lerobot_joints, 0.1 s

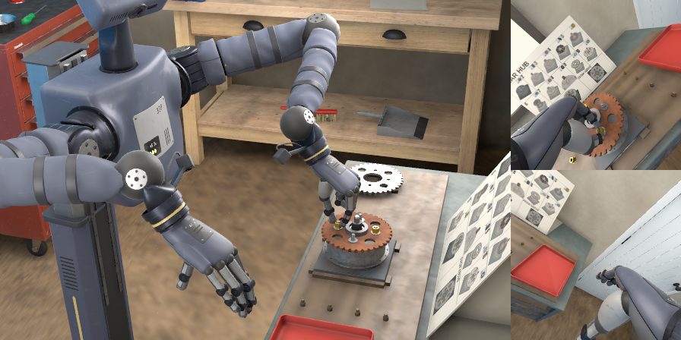R joints 5 107 4 118 -90 58 -147, 468 -396 1106, 0 0 -100, 100 0 0, 96, tips 15 -12 123, 21 106 124, 4 106 125, -13 107 122, -28 104 102. L joints 106 33 -113 119 56 -67 91, 506 74 970, -1 -1 -100, -99 11 1, 1, tips 15 -36 124, 16 -59 126, 7 -45 63, -10 -41 57, -22 -41 51. Torso joints 693. Base. Camera 939 -1207 1826, -38 79 -48, 91 42 -4
{"right_j1.pos": 5.1, "right_j2.pos": 107.3, "right_j3.pos": 4.1, "right_j4.pos": 118.1, "right_j5.pos": -89.8, "right_j6.pos": 57.8, "right_j7.pos": -146.5, "right_grip.pos": 100, "right_thumb_x.pos": 14.9, "right_thumb_y.pos": -12.0, "right_thumb_z.pos": 123.1, "right_index_x.pos": 21.1, "right_index_y.pos": 105.6, "right_index_z.pos": 124.2, "right_middle_x.pos": 3.9, "right_middle_y.pos": 106.3, "right_middle_z.pos": 125.3, "right_ring_x.pos": -12.6, "right_ring_y.pos": 106.7, "right_ring_z.pos": 121.6, "right_little_x.pos": -28.2, "right_little_y.pos": 104.4, "right_little_z.pos": 102.2, "left_j1.pos": 105.5, "left_j2.pos": 33.4, "left_j3.pos": -112.8, "left_j4.pos": 119.2, "left_j5.pos": 55.8, "left_j6.pos": -66.7, "left_j7.pos": 90.6, "left_grip.pos": 1, "left_thumb_x.pos": 14.9, "left_thumb_y.pos": -35.9, "left_thumb_z.pos": 124.0, "left_index_x.pos": 15.9, "left_index_y.pos": -59.0, "left_index_z.pos": 125.5, "left_middle_x.pos": 6.7, "left_middle_y.pos": -44.8, "left_middle_z.pos": 63.2, "left_ring_x.pos": -10.2, "left_ring_y.pos": -41.4, "left_ring_z.pos": 56.9, "left_little_x.pos": -21.6, "left_little_y.pos": -41.0, "left_little_z.pos": 51.4, "t1.pos": 693.2, "forward.pos": 0.0, "left.pos": 0.0, "turn_left.pos": 0.0}

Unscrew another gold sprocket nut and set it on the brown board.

{"right_j1.pos": 4.9, "right_j2.pos": 107.5, "right_j3.pos": 4.4, "right_j4.pos": 117.9, "right_j5.pos": -89.5, "right_j6.pos": 57.8, "right_j7.pos": -146.6, "right_grip.pos": 100, "right_thumb_x.pos": 14.9, "right_thumb_y.pos": -12.0, "right_thumb_z.pos": 123.1, "right_index_x.pos": 21.1, "right_index_y.pos": 105.6, "right_index_z.pos": 124.3, "right_middle_x.pos": 3.9, "right_middle_y.pos": 106.3, "right_middle_z.pos": 125.3, "right_ring_x.pos": -12.6, "right_ring_y.pos": 106.7, "right_ring_z.pos": 121.6, "right_little_x.pos": -28.2, "right_little_y.pos": 104.3, "right_little_z.pos": 102.2, "left_j1.pos": 104.5, "left_j2.pos": 24.4, "left_j3.pos": -110.9, "left_j4.pos": 114.9, "left_j5.pos": 61.5, "left_j6.pos": -85.1, "left_j7.pos": 115.2, "left_grip.pos": 0, "left_thumb_x.pos": 16.4, "left_thumb_y.pos": -48.1, "left_thumb_z.pos": 120.1, "left_index_x.pos": 18.1, "left_index_y.pos": -44.9, "left_index_z.pos": 120.5, "left_middle_x.pos": 6.6, "left_middle_y.pos": -45.0, "left_middle_z.pos": 63.1, "left_ring_x.pos": -10.6, "left_ring_y.pos": -41.7, "left_ring_z.pos": 56.6, "left_little_x.pos": -21.6, "left_little_y.pos": -42.1, "left_little_z.pos": 50.4, "t1.pos": 691.7, "forward.pos": 0.0, "left.pos": -0.1, "turn_left.pos": 0.0}
